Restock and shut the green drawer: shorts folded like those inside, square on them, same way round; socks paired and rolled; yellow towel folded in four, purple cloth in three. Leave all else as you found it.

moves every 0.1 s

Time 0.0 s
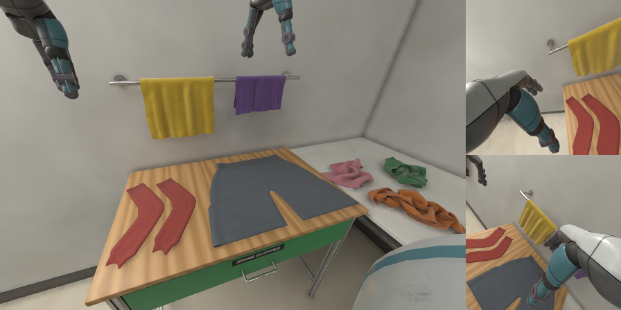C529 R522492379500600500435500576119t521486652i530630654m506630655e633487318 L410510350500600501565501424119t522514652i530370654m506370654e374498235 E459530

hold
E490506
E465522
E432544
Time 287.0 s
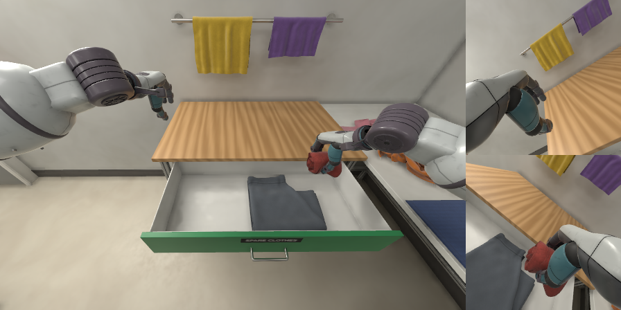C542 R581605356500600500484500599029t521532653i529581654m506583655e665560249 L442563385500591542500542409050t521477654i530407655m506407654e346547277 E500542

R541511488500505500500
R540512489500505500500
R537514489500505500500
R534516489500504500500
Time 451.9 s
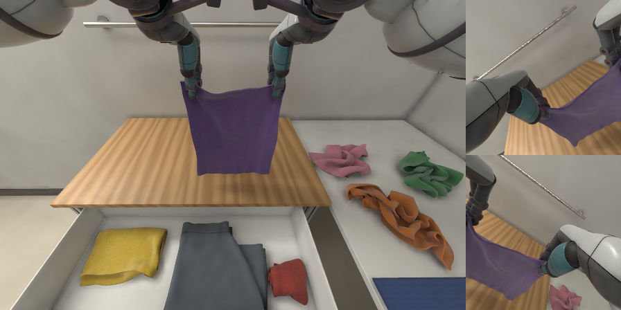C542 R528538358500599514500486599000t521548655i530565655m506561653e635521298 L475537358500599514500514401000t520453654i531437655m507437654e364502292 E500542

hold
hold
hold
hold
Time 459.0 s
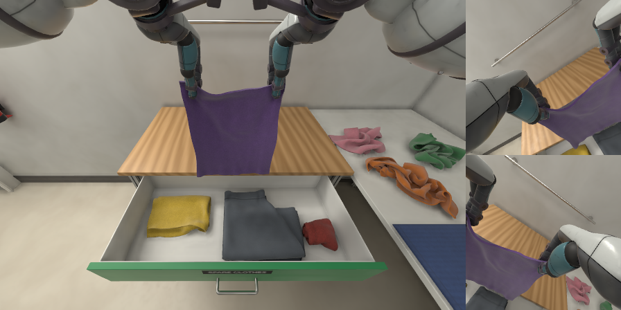C542 R528538358500599514500486599000t521548655i530565655m506561653e635521298 L475537358500599514500514401000t520453654i531437655m507437654e364502292 E500542

B462540501
R500500501 B462540501
B463539501
B464537500
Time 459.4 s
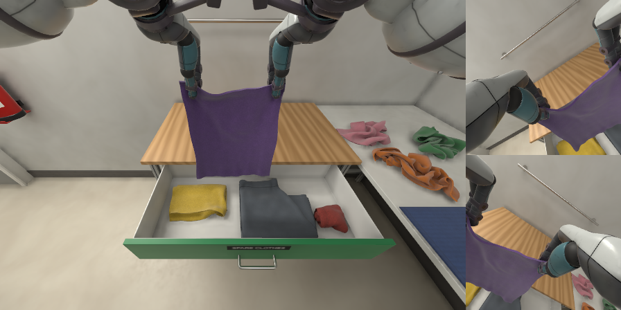C542 R528538358500599514500486599000t521548655i530565655m506561653e636521298 L475537358500599514500514401000t520453654i531437655m507437654e364502292 E500542

B465536500
B467535500
B469533501
B470531501
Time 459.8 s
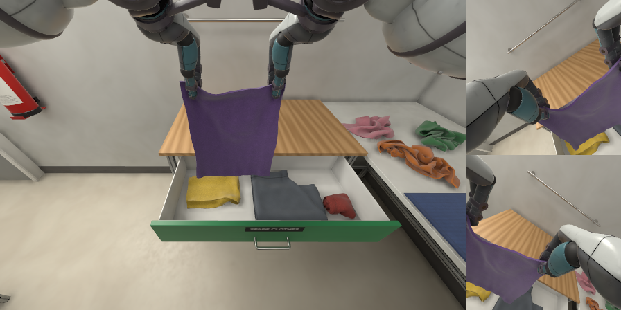C542 R528538358500599514500486599000t521548655i530565655m506561653e635521298 L475537358500599514500514401000t520453654i531437655m507437654e364502292 E500542

B473528501
B476526500
B478523500
B481519500
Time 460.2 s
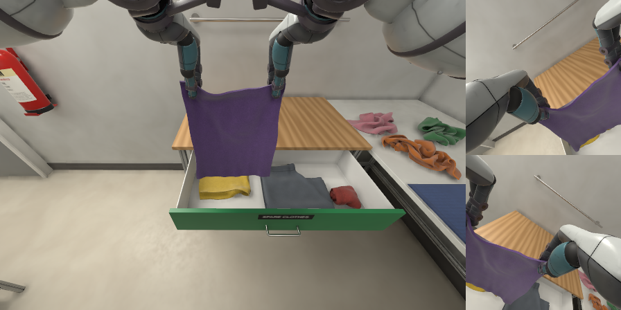C542 R528538358500599514500486599000t521548655i530565655m506561653e634521297 L475537358500599514500514401000t520453654i531437655m507437654e363502291 E500542

B485516500
B488513500
B491509500
B495505501
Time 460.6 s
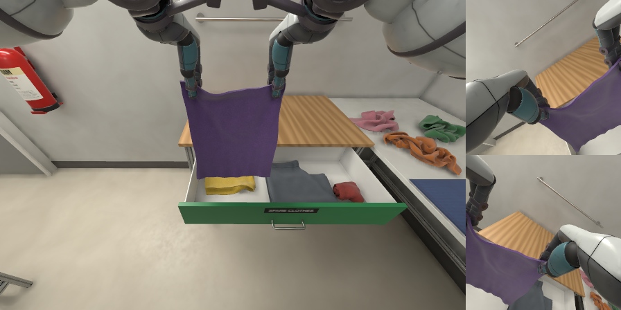C542 R528538358500599514500486599000t521548655i530565655m506561653e636521298 L475537358500599514500514401000t520453654i531437655m507437654e364502292 E500542

hold
hold
hold
hold
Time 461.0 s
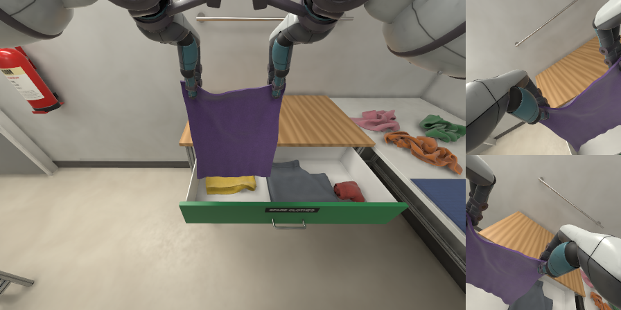C542 R528538358500599514500486599000t521548655i530565655m506561653e635521298 L475537358500599514500514401000t520453654i531437655m507437654e364502292 E500542

hold
hold
hold
hold
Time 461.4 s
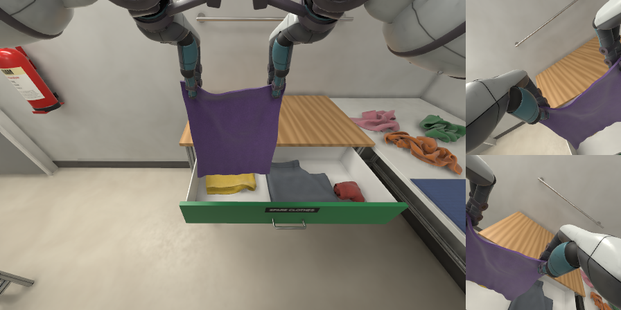C542 R528538358500599514500486599000t521548655i530565655m506561653e635521298 L475537358500599514500514401000t520453654i531437655m507437654e364502292 E500542

hold
hold
hold
R499510499 L499510499
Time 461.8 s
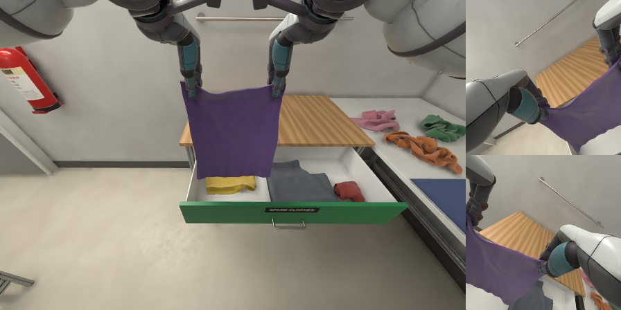C542 R528538358500599514500486599000t521548655i530565655m506561653e635521298 L475537358500599514500514401000t520453654i531437655m507437654e364502292 E500542

R499520499499500500500 L498520500499500500500
R499526499498500500500 L498525500498500500500
R499524499498500500500 L498524500
R499523499 L498523499499500500500e497508500
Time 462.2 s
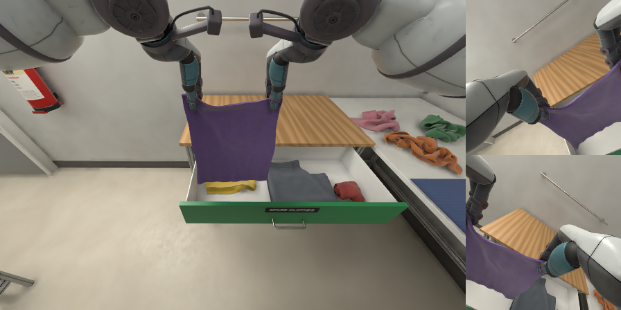C542 R527547357500599512500488599000t521548655i530565655m506561653e636525298 L474546357500599512500512401000t520453654i531437655m507437654e363507292 E500542

R498522498498500500500 L498522498498501500500e497506499
R499521497 L499520498
R499520498498501500500e502508500 L498520499499500500500
R499520499e503506499 L499519499499500500500
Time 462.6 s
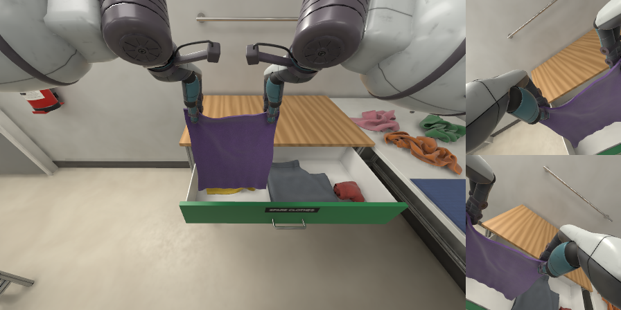C542 R527555357500599510500490599000t521548655i530565655m506561653e636530298 L474555357500599510499510401000t520453654i531437655m507437654e361510293 E500542

R499518498499500500500 L499518498498500500500
R500517498499500500500 L500517498
R500517497498500500500 L500517498498500500500
R500516497 L500516498
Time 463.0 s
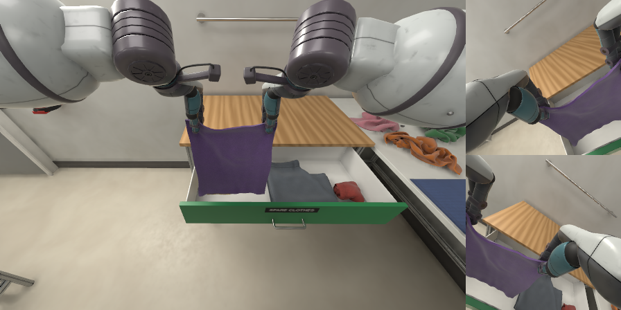C542 R527564356500600508501492600000t521548655i530565655m506561653e637533298 L473563356500600508499508400000t520453654i531437655m507437654e361514294 E500542

R500515498498500500500 L499515498499500500500
R500516497 L500515497498500500500
R500515497498500500500 L500515497
R500514497 L500515497499500500500e501504501
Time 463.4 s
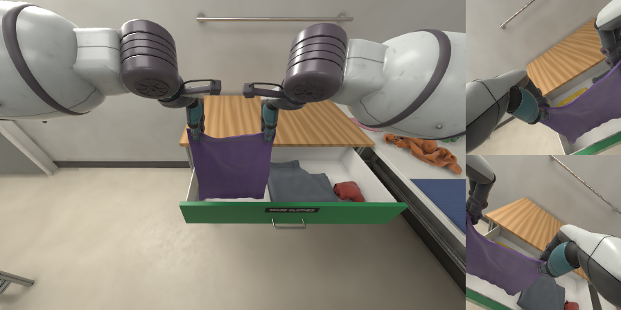C542 R526571354500600506501494600000t521548655i530565655m506561653e637536298 L473570355500600505499505400000t520453654i531437655m507437654e361517294 E500542

R501514497498500500500e502504498 L500514497499500500500e500504500
R501514496e503503497 L500513496498500500500e500505500
R500512496499500501500 L500512496e498504500
R500513496498500500500 L500513496498500500500
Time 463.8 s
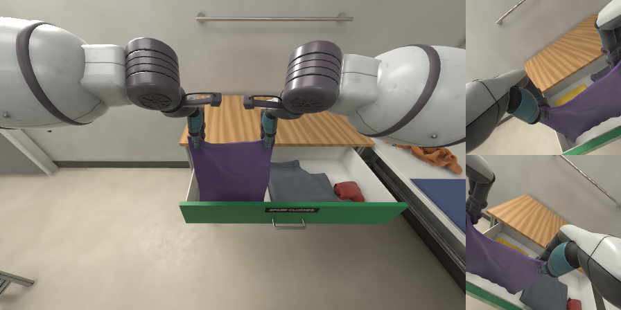C542 R527577353500600504501496600000t521548655i530565655m506561653e638538297 L473576353500600504499504400000t520453654i531437655m507437654e361519294 E500542

R500512496 L500512496
R500511496499500500500 L500511496498500500500
R500510496498500501500 L500510495
R500509496 L500510495499500500500
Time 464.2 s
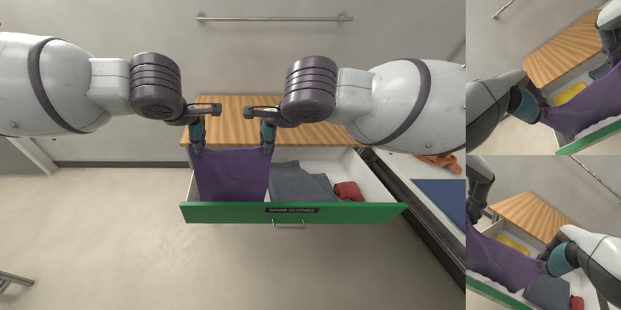C542 R527582351500600501501499600000t521548655i530565655m506561653e638541297 L473581352500600501499501400000t520453654i531437655m507437654e360521295 E500542

R500508496499500500500 L500509496499500500500
R500505497 L500505497
L500501499499500500500
hold
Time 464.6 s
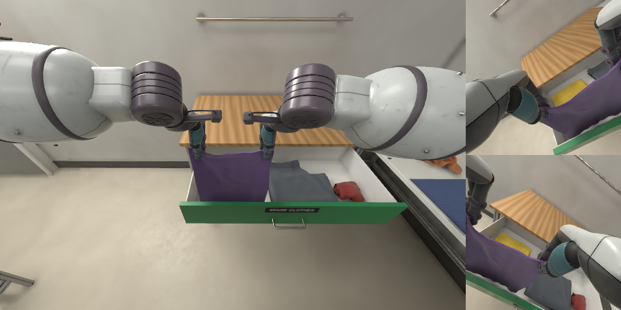C542 R527584350500600500501500600000t521548655i530565655m506561653e639542296 L473583350500600500499500400000t520453654i531437655m507437654e360523295 E500542

hold
L500500500
hold
hold
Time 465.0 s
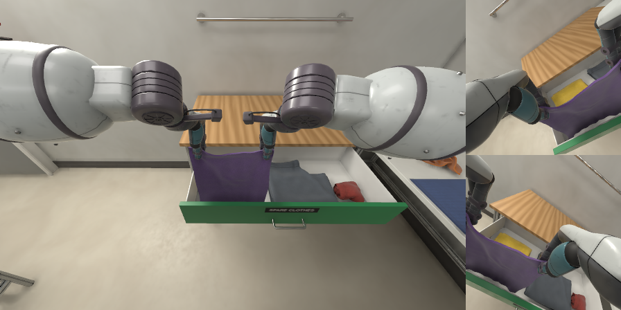C542 R527584350500600500501500600000t521548655i530565655m506561653e639542296 L473583350500600500499500400000t520453654i531437655m507437654e360523295 E500542

hold
R501501500
hold
R500500500
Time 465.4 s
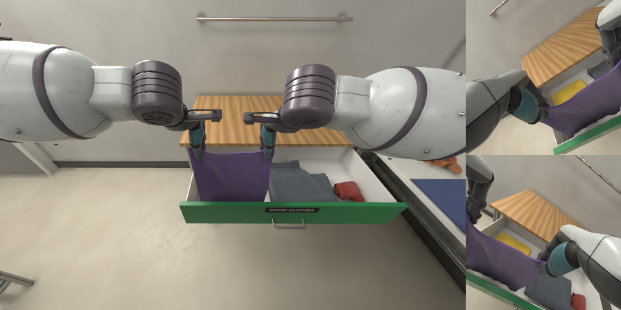C542 R527584350500600500501500600000t521548655i530565655m506561653e639542296 L473583350500600500499500400000t520453654i531437655m507437654e360523295 E500542

hold
L500501500
hold
hold
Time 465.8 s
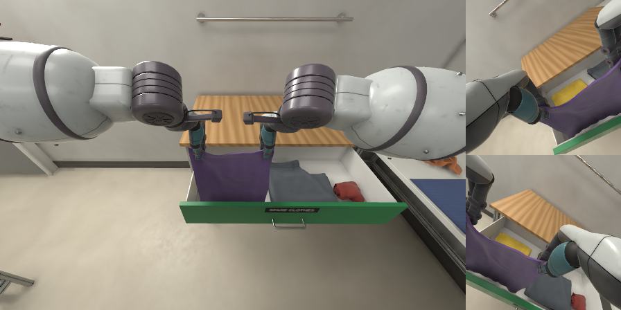C542 R527584350500600500501500600000t521548655i530565655m506561653e639542296 L473583350500600500499500400000t520453654i531437655m507437654e360523295 E500542

hold
hold
hold
hold
hold
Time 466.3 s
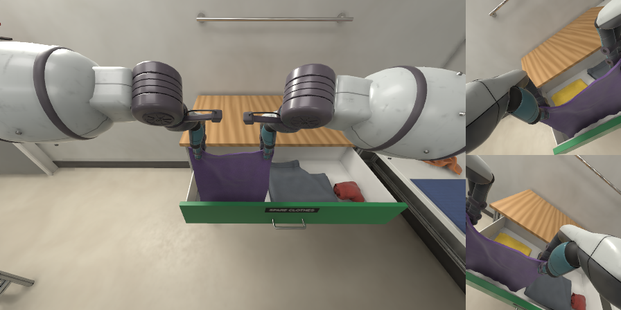C542 R527584350500600500501500600000t521548655i530565655m506561653e639542296 L473583350500600500499500400000t520453654i531437655m507437654e360523295 E500542

hold
hold
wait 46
R500502497 L500501497
R500503495 L500503495
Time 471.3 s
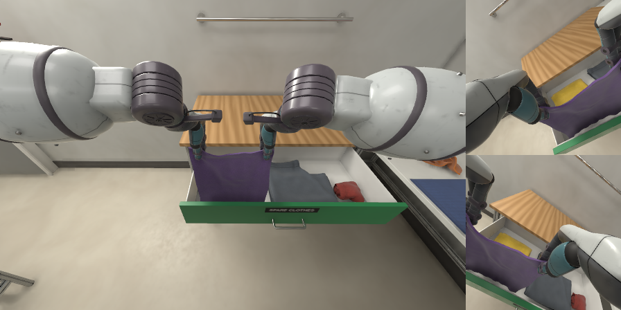C542 R527584349500600500501500600000t521548655i530565655m506561653e639542296 L473583350500600500499500400000t520453654i531437655m507437654e360523295 E500542

R500504495 L500504495
R500504496 L500504496
R500504498 L500504497
R500504499 L500504498
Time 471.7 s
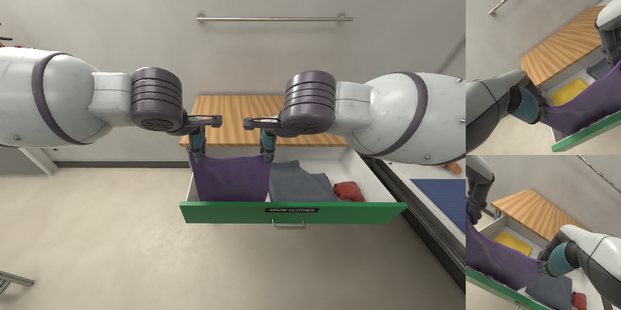C542 R527586348500600500501500600000t521548655i530565655m506561653e639543296 L473585348500600500499500400000t520453654i531437655m507437654e360524295 E500542

R500504500 L500504500
R500504500 L500504501e500498500
R500503501e501499500 L500504502
R500503502 L500503502
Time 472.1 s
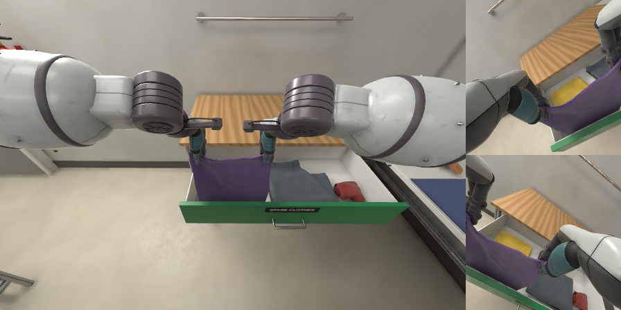C542 R527587348500600500501500600000t521548655i530565655m506561653e639543296 L473586348500600500499500400000t520453654i531437655m507437654e360523295 E500542

R500503503 L500503502
R500505502 L500504502
R500504503 L500504504
R500503504 L500503504
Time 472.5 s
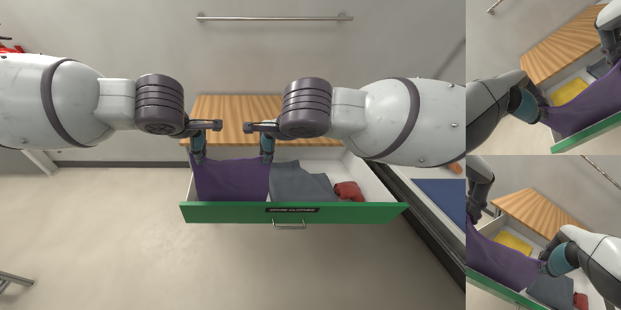C542 R527589349500600500501500600000t521548655i530565655m506561653e639544296 L473588349500600500499500400000t520453654i531437655m507437654e360524295 E500542

R500503506 L500503505
R500503506 L500503506
R500503507 L500504507
R500503507 L500503507
